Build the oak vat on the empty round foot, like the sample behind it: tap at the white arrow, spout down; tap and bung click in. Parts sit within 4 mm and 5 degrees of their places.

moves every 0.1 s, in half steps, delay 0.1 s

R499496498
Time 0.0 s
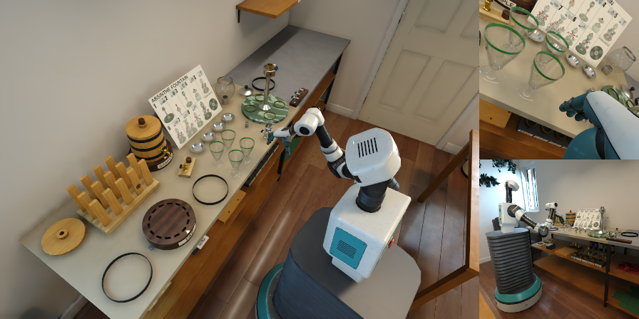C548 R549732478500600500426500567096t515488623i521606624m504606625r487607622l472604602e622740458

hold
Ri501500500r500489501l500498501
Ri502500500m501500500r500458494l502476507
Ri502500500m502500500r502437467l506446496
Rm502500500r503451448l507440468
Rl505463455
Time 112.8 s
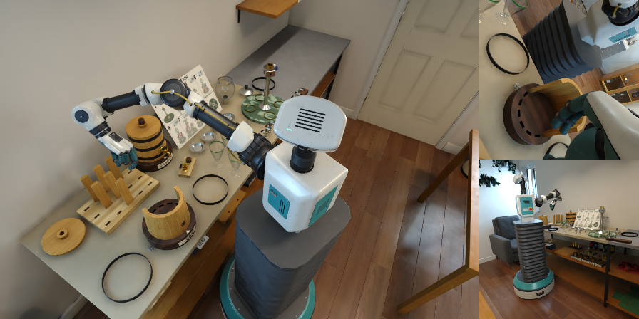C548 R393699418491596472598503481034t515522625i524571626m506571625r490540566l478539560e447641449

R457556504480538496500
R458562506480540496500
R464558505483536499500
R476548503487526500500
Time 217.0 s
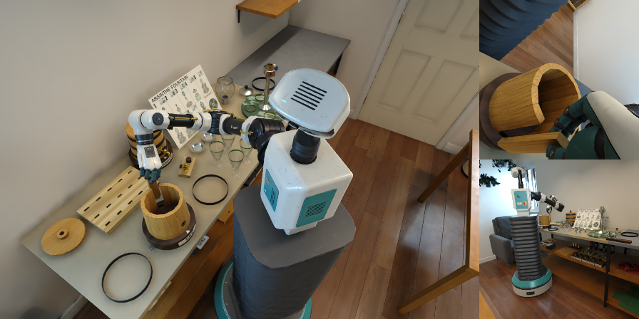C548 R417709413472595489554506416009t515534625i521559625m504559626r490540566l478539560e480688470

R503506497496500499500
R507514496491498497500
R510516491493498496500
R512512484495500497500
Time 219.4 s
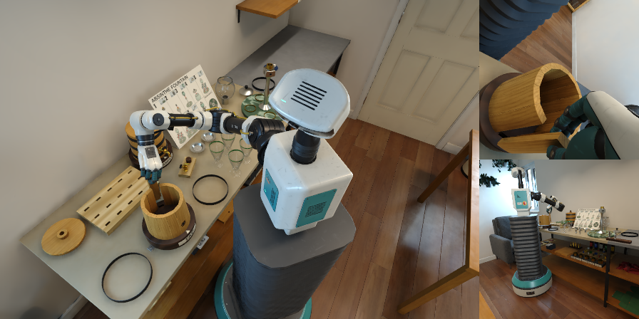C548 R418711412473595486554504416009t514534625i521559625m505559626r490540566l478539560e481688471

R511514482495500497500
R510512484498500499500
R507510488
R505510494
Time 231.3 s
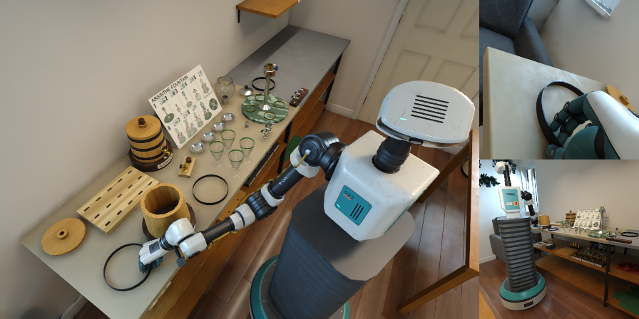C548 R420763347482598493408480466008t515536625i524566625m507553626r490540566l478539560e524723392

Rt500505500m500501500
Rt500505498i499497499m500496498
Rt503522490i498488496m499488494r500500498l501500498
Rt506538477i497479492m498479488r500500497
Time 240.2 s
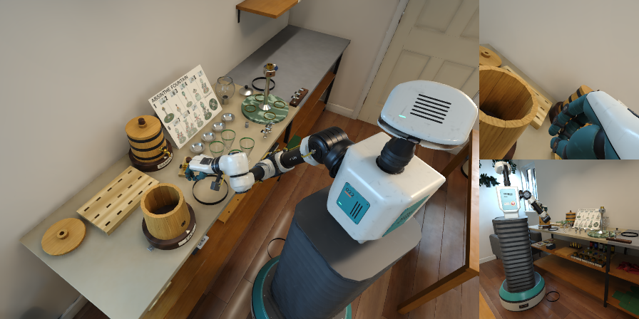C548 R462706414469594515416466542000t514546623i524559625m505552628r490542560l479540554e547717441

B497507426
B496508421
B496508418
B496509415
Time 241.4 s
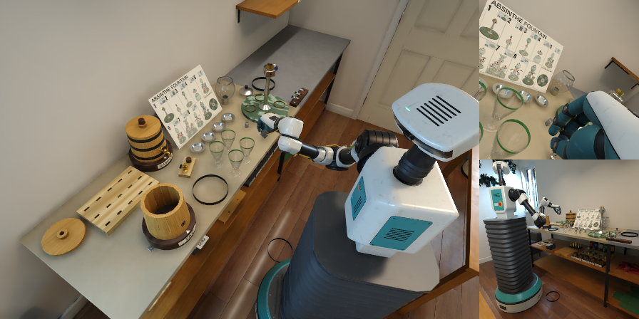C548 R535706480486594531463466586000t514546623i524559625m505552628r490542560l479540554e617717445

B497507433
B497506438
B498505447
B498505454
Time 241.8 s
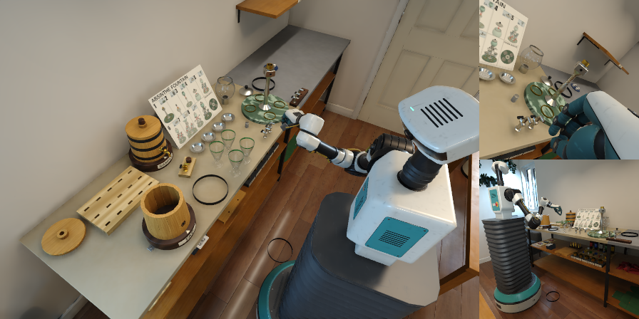C548 R558705487491594533478466591000t514546623i524559625m505552628r490542560l479540554e631717439

B498504461
B498503469
B499502478
B500501487
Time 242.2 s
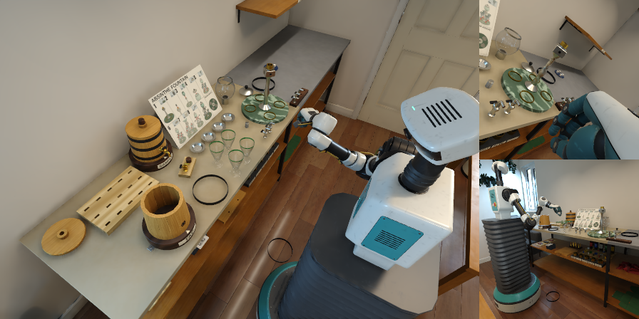C548 R576706489496594534490466593000t514546623i524559625m505552628r490542560l479540554e643717433

hold
hold
hold
hold
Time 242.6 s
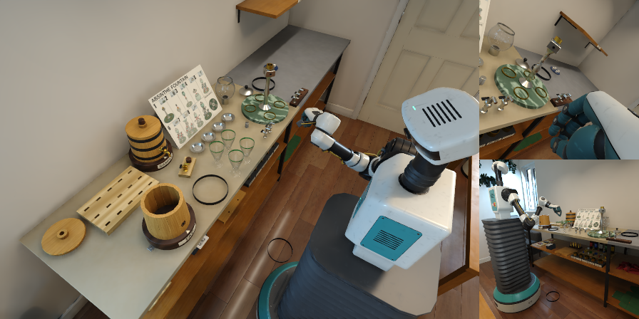C548 R578706490496594534491466594000t514546623i524559625m505552628r490542560l479540554e643717433

hold
R492520500496494495500t500499500r500500501
R483548505491488490500t500492502i500504501m500505500r500500502l500500502
R478578509486482488500t499481502i500509501m501517502r500498503l500499504
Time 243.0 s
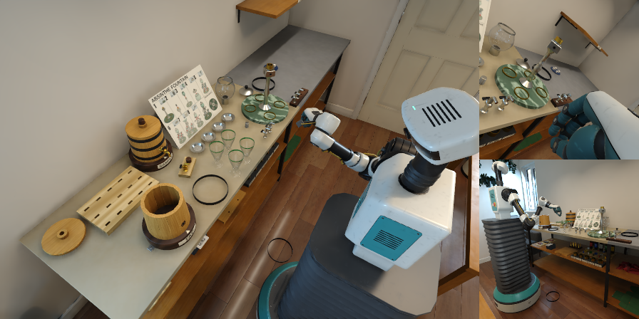C548 R577709490498595532488468594000t514545623i524560625m505552628r490542560l479540555e643718431

R475596508481480487500t499477502i500511501m501522502r500498504l500499504
R476608503479478487500t500483500m501514499
R481610499479478487500m500505497r500500502
R486612494480478489500l500500501
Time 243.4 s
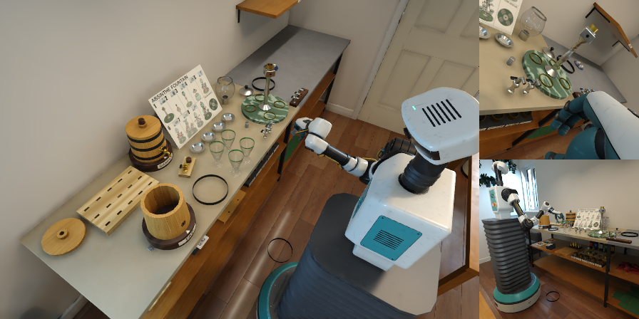C548 R573729491503598520472482594034t514523625i524571626m506572628r490540565l478539559e643721426

R491612490479478492500t501500500r500501501
R495610485480480496500m500500499
R501608481480482496500
R503610476480482498500l501500500
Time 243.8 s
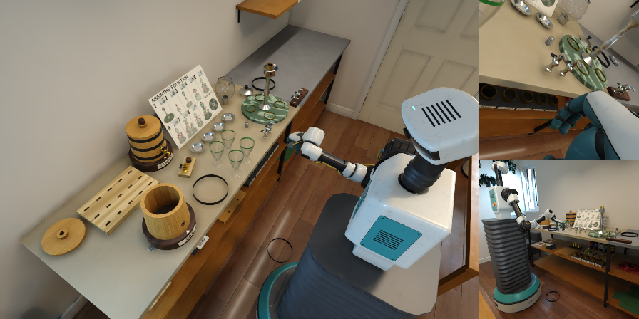C548 R572753489507600506458498591035t514522625i524571626m506572626r490540566l478539560e645723421

R506608471480484498500m500499499
R513608467481486499500
R516604464482486501500
R521604460482488503500
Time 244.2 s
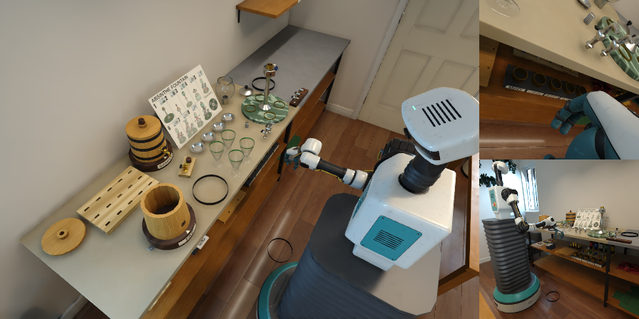C548 R574775483509599492448511585034t515522625i524571626m506571625r490540566l479539560e646725415

R522602456484490503500
R527600452484492503500
R529594451484494503500
R532590448487494504500
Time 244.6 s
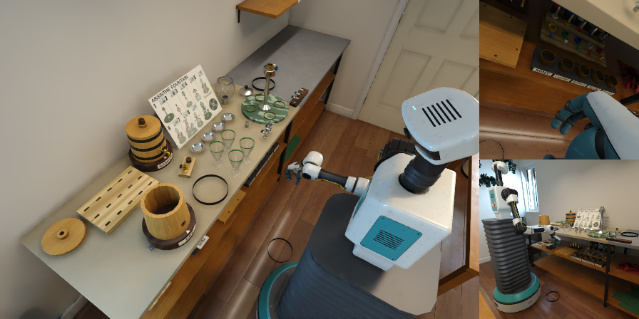C548 R578794475508598482442519579034t515522625i524571626m506571625r490540566l479539560e647726411

R534584448487496504500
R529564458490498503500
R522544470494500502500
R511522482496500501500
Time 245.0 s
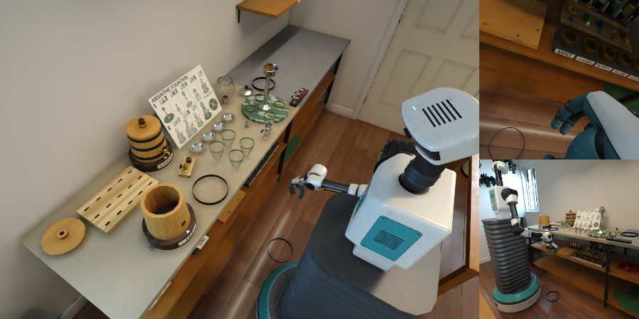C548 R585813464506596473439525575034t515522625i524571626m506571625r490540566l479539560e648728405

R504506493
hold
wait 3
R496498501
hold
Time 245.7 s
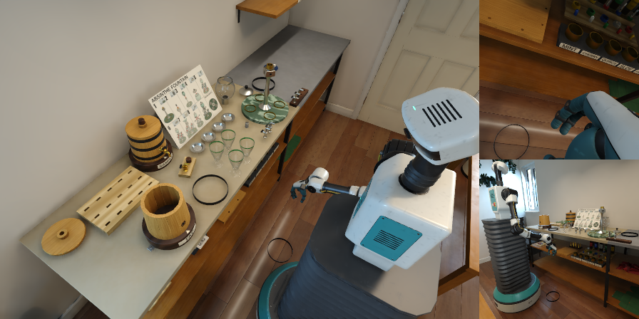C548 R587815462506596472439526575034t515522625i524571626m506571625r490540566l479539560e648728405

hold
hold
hold
R499502498
R499508498e501510502
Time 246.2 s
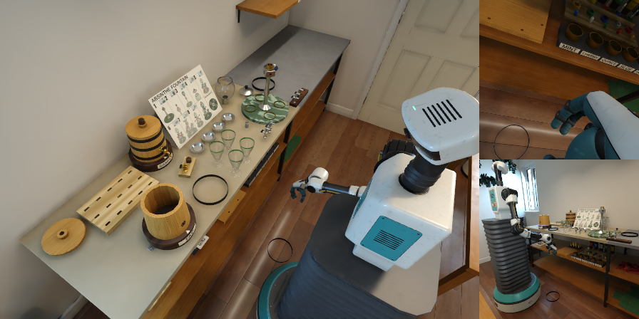C548 R586815463506596472439526575034t515522625i524571626m506571625r490540566l479539560e648728405

R499516498e502518501
R500524500e503528503
R500528500e503532503
R499536498e503538503
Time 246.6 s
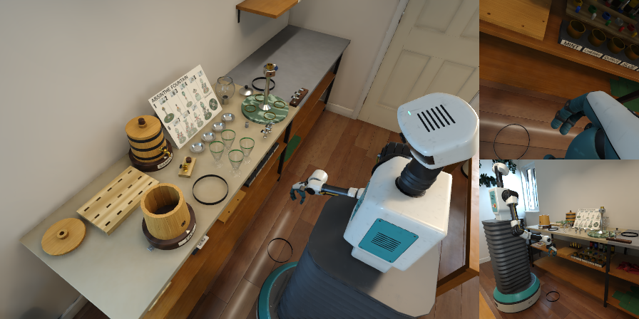C548 R587820462506596472439526575034t515522625i524571626m506571625r490540566l479539560e648731405

R499542498e501542502
R499548498e497544503
R498548501e495544504
R499542498e499542504
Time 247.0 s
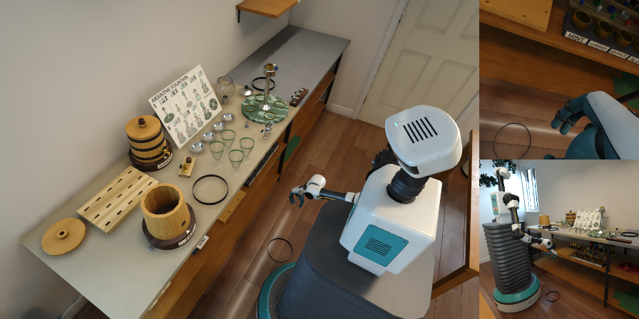C548 R587831462506596471439526575034t515522625i524571626m506571625r490540566l479539560e647742405

R499538498e503542503
R499540498e501542504
R500540500e501542504
R500538500e502540506
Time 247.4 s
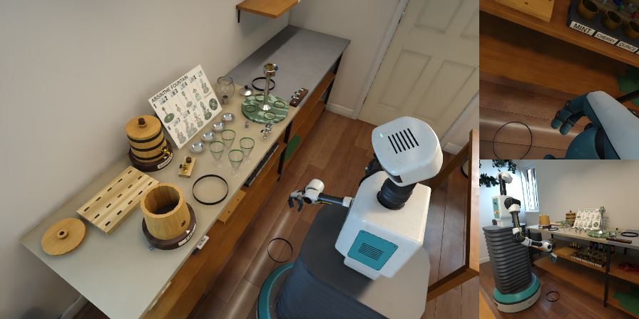C548 R587839462506596471439526575034t515522625i524571626m506571625r490540566l479539560e647748405

R500540500e501542504
R499540498e501542504
R499542498499500498500e499542504
R499540498e501542504
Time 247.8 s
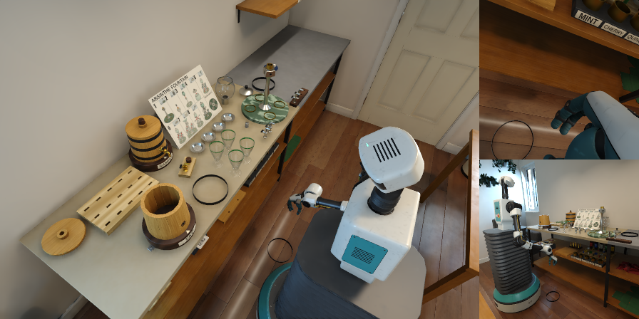C548 R587848462506596471439526575034t515522625i524571626m506571625r490540566l479539560e648757406

R499538498e504542505
R501542498e504542505
R502542499e504542505
R500542500e504542505
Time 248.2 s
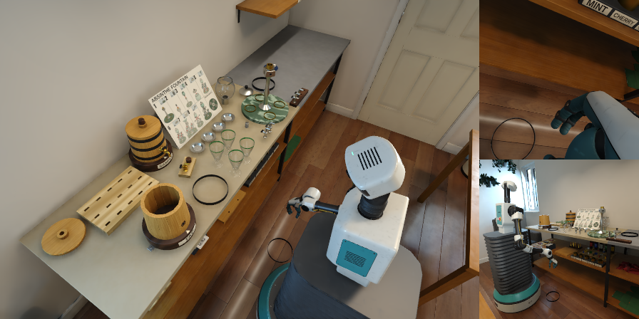C548 R587858462507595471439527575034t515522625i524571626m506571625r490540566l479539560e648768407

R500542500e502544506
R499542498e504542505
R499540498e504542505
R499542498e504542505
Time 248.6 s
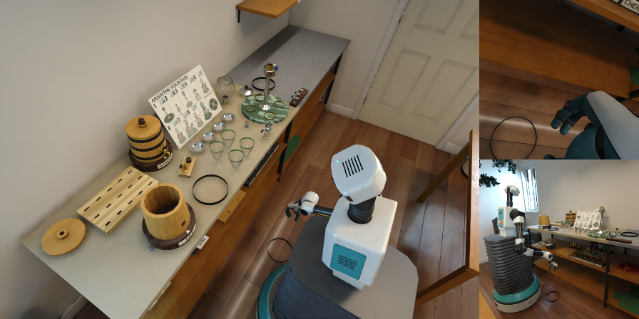C548 R587866462507595471439527575034t515522625i524571626m506571625r490540566l479539560e649774407

R500540500e504542507
R502542499e504542507
R501540498e504542507
R501542498e504542505
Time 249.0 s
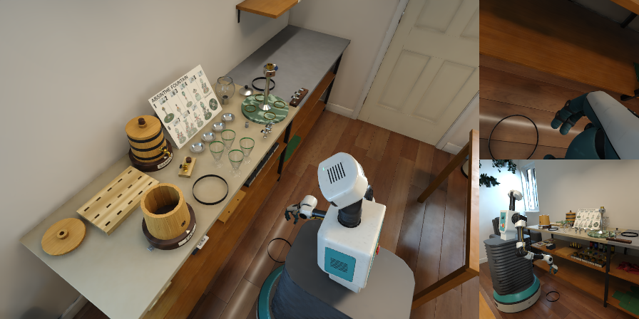C548 R587876462507595471439527575034t515522625i524571626m506571625r490540566l479539560e650785408

R500540500e504540507
R500540500e505540509
R500538500e505542509
R501540498e507542508
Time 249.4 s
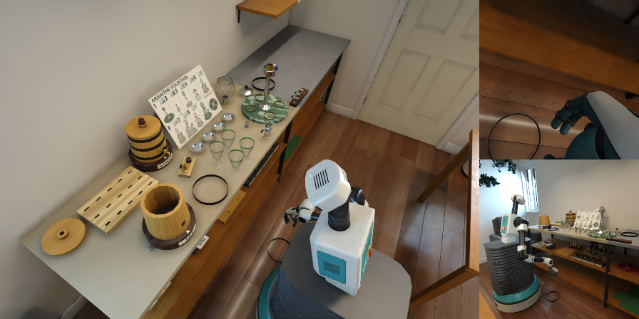C548 R587885462507595471439527575034t515522625i524571626m506571625r490540566l479539560e651794410

R499540498e505542509
R501542498e505542509
R500542500e503542511
R500540500e505540511
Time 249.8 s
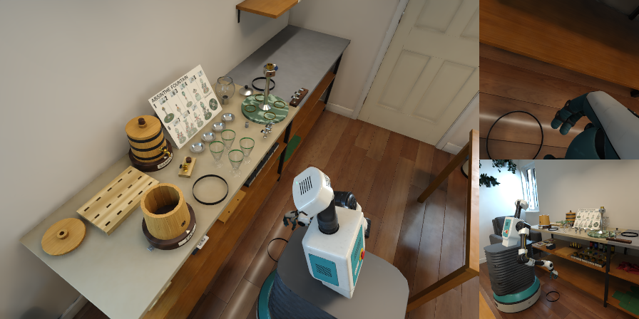C548 R587894462507595471439527575034t515522625i524571626m506571625r490540566l479539560e652802411

R498538501e505538511
R498536501e505538511
R498536501e506536513
R498530501e509534516
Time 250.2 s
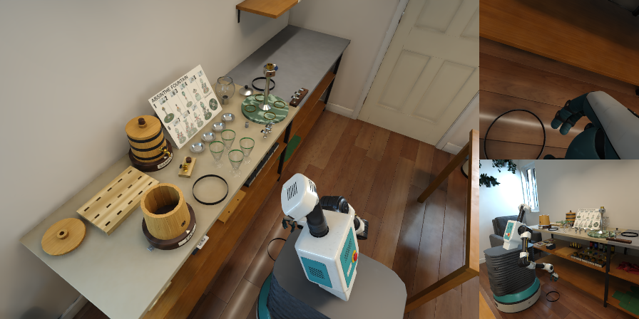C548 R587903462507596471439527575034t515522625i524571626m506571625r490540566l479539560e653810413

R498524501501500502500e513526517
R498516499e510518514
R498506501e502512508
R498500501e499506502
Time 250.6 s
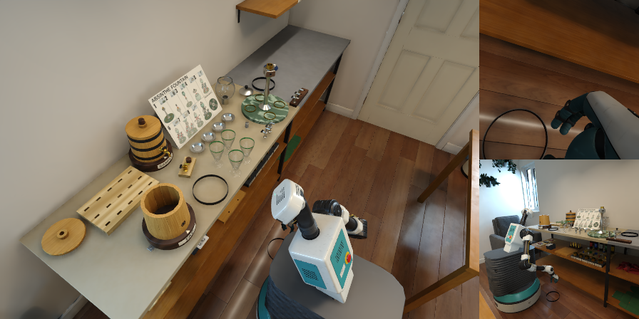C548 R586907462506596471439526575034t515522625i524571626m506571625r490540566l479539560e655814416

R500498500
hold
hold
hold
R507516494498494501500t500506500i500494500m500495500
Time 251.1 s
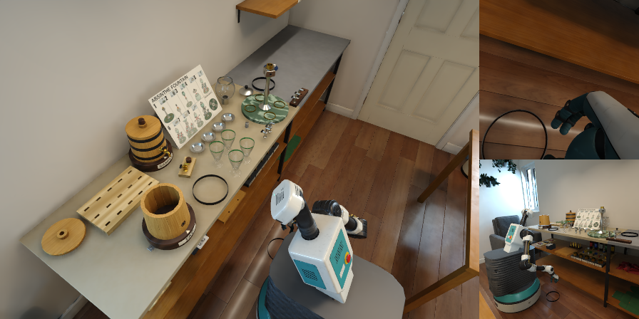C548 R586906463506596471439526575034t515522625i524571626m506571625r490540566l479539560e655814416

R513536488496486501500
R520558482494480502500m500495500
R524568476495474504500t501512497i499493498m500495498r500500499l500500499
R524574474498472507500t500501500i500500499m500499500r500500501l500499500
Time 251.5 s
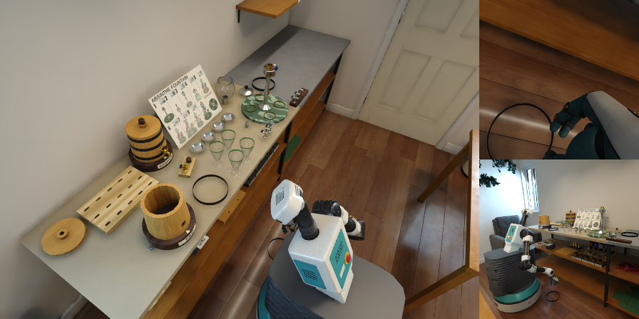C548 R589917459509595469429528565019t515530624i523564625m506565625r490540566l479539559e651818415

R523576472498474509500i500501500
R520576471503476510500r500500501
R520576471507476508500
R518576470511476509500l500501500
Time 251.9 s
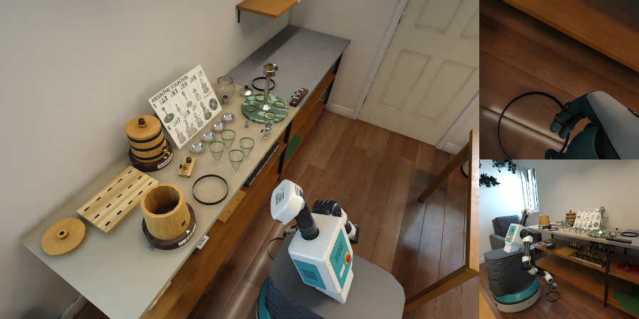C548 R593931454508595471419523553021t515529624i523565625m506565625r490540566l479538560e646822414

R515574468513478509500
R515568468516482506500
R514560471518486503500
R514550477514492498500
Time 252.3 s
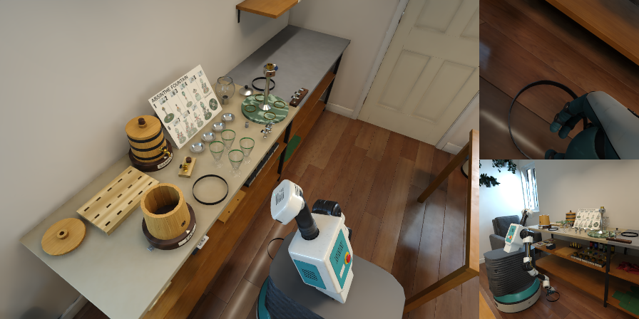C548 R597948448506598482411513543022t515528625i523565625m506565625r490540567l479539560e636829413

R512544484511496495500
R511538488506498492500
R510534491502500493500
R505518494501500496500
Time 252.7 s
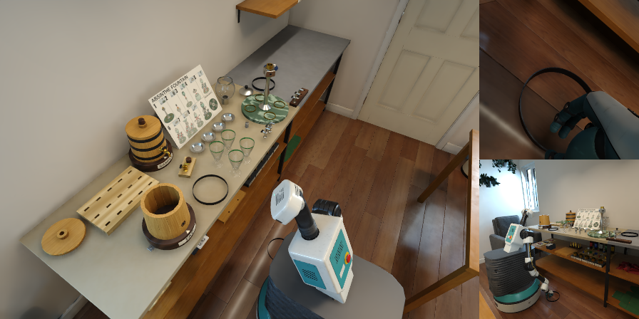C548 R599956446510599487410515542022t515528625i523565625m506565625r490540567l479539560e630831413

hold
hold
hold
hold
R502496499
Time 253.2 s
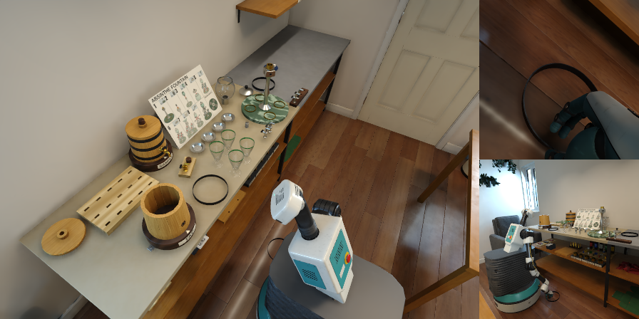C548 R599958445511599487411516542022t515528625i523565625m506565625r490540567l479539560e627833415

R504496501
hold
hold
hold
R501504496503504497500
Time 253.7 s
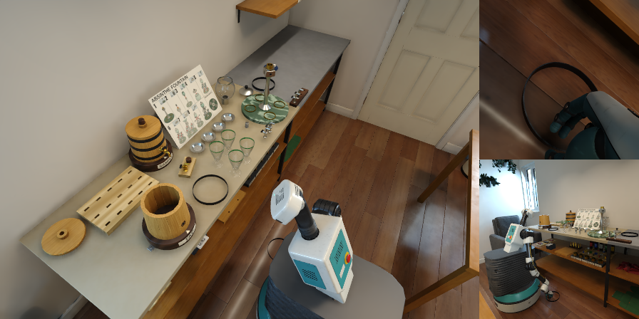C548 R600958446511599487411516542022t515528625i523565625m506565625r490540567l479539560e627832415

R502510493507506494500
R502514491508506493500
R500516494507504494500
R503520495501502496500
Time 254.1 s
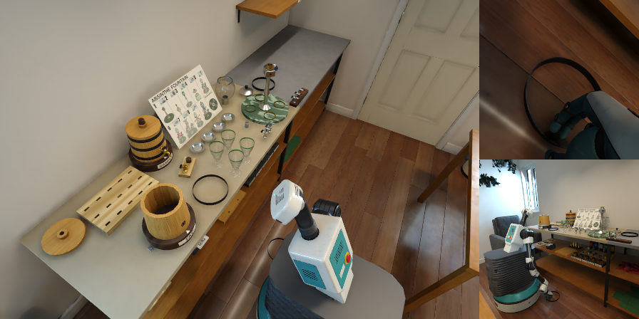C548 R601961444515598491413517546022t515528625i523565625m506565625r490540567l479539560e623834414

R500516500501500498500
hold
Ri500504501
R504500501i501506502m500503502
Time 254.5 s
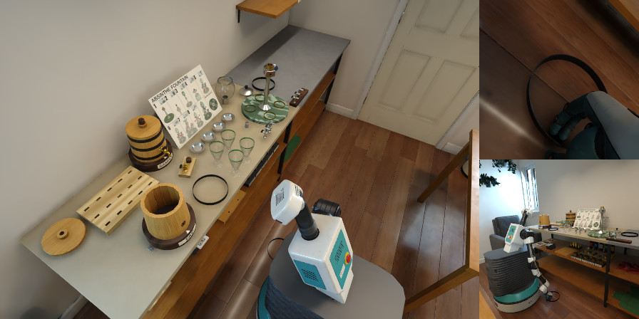C548 R600964444515598492413517546019t515528625i523561624m506563624r490540567l479539560e619835418

Rm500504502
Ri501507502
Rt500506500i500501502m500498502
Ri500500502m500497501
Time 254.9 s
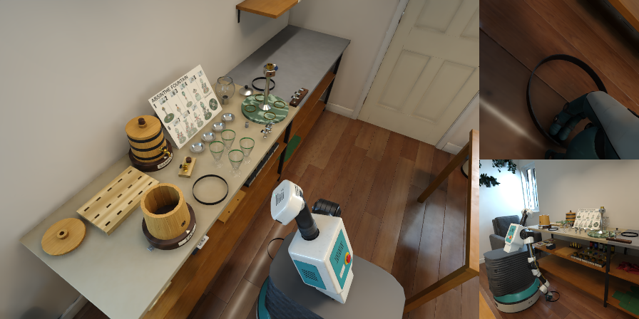C548 R600964444515598492413517546018t515529625i523561624m506563624r490540567l479539560e618835418

R502500499t500506500i500499502m500497501
Rt500506500i500498501m500496501
Rt500505500i500498501m500496501
Rt500500499i501497500m500496500
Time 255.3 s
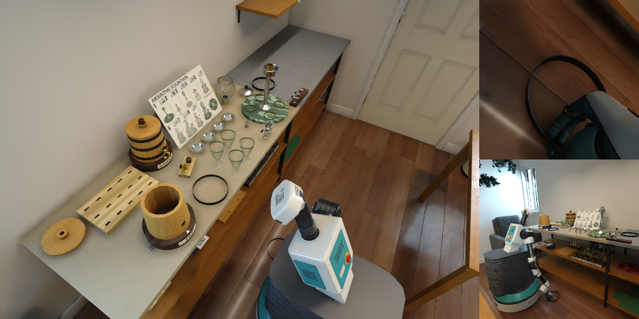C548 R599963445515599492413517546005t515536625i523555625m506557625r490540567l479539560e618835418

Ri500496500m500495500
Rt500498500m500495500
Rm500498500
Rt502514496i499495498m500495497r500500498l500500499
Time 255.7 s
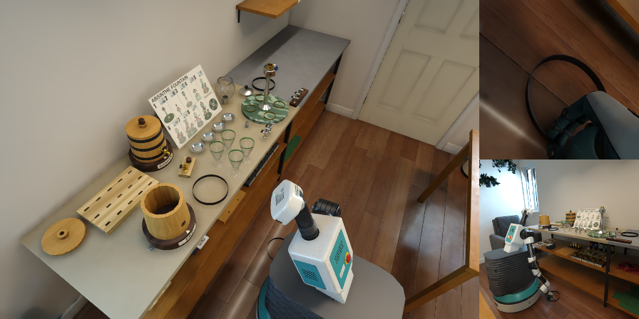C548 R599963445515599492413517546003t515535624i524553625m506552626r490540567l479539560e618835418

Rt504532485i497486493m499487491r500500497l500500497
R510500493499500498500t507545471i494478488m498479485r500500497l501500497
R507498494t508546467i494477486m498477483r500500497
Rt508547467i493478487m499476483r500500497l501501498
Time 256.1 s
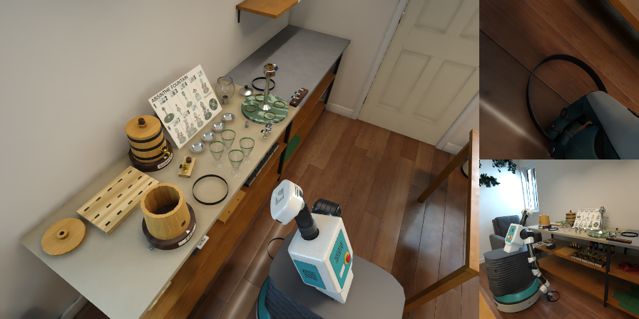C548 R600964445515599492413517546000t515540623i524551624m505551624r490540563l479539557e618835418

Ri494477487r500500497l501500498
R502496499m498477484r500500497l500500498
R502488501497500503500r500500497l500500498
R502478501496498507500
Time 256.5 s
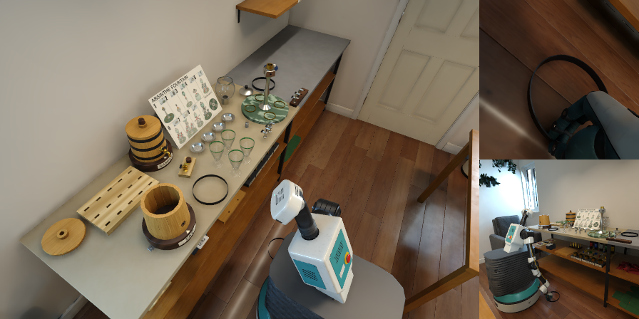C548 R600963445514599491413517546000t515540623i523551624m506551624r490540560l479540554e620834418

R503470503497498511500r500501497l500501498
R501464502498498513500
R497460503500498513500t508545468i494476485l500501498
R492456502500498513500
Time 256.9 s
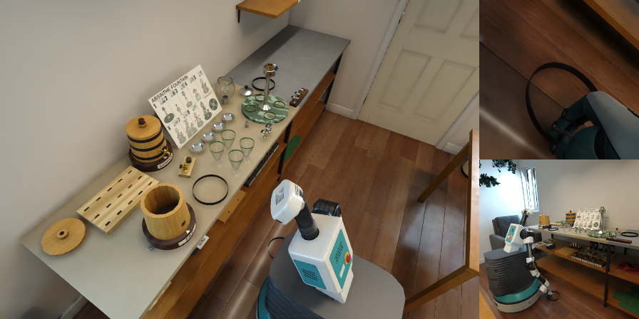C548 R600957445506599490411510544000t515541623i523552625m506551624r490541557l478541552e629831416

R491456505499498511500r499501499l500501499
R491456505499498511500
R491458505501498510500
R489458505500496508500t508543469i493475485r500502500
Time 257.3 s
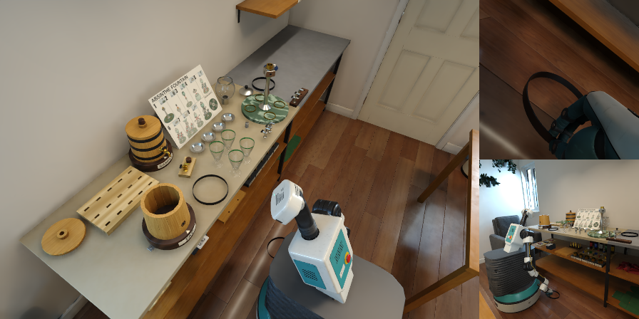C548 R598949446499599490410503543000t515542622i524552625m506551624r490542556l478542551e638827414

R488458508500496508500
R485458507500496508500t508542471i493474485m498476483
R485458507502498508500
R483458507500498508500t507541471i493473484m498475481
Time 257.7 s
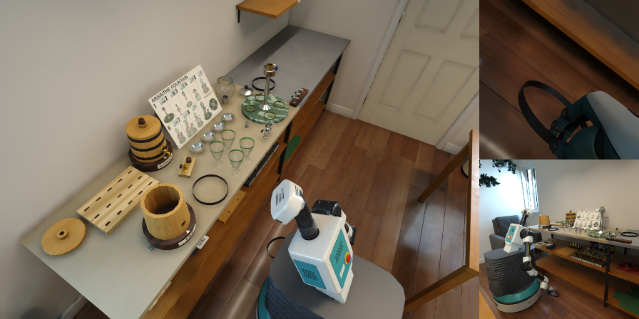C548 R595941448494599490409499541000t515543622i524553625m506552625r490543556l478542551e644824413

R486458508500498506500
R486460508500496506500
R486460508500496506500
R487464506
